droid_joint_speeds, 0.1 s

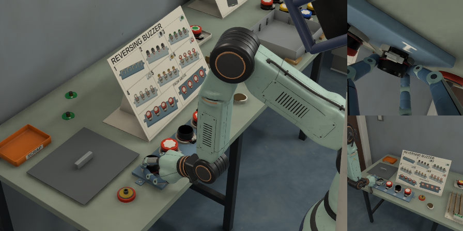R joints -17 46 127 18 -61 -93, 533 114 841, 86 1 -51, -1 100 0, 35, tips 0 -57 147, 10 6 148, -7 4 148. Torso joints 277. Base. Camera -231 1038 1996, 46 -63 -62, -81 -59 1

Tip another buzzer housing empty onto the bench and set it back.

[-0.01, -0.22, 0.09, 0.04, 0.12, -0.05, 0.85, 0.000, 0.000, 0.000, 0.000, 0.000, 0.000, 0.000, 0.000, 0.000, 0.000, 0.000, 0.000, 0.00]
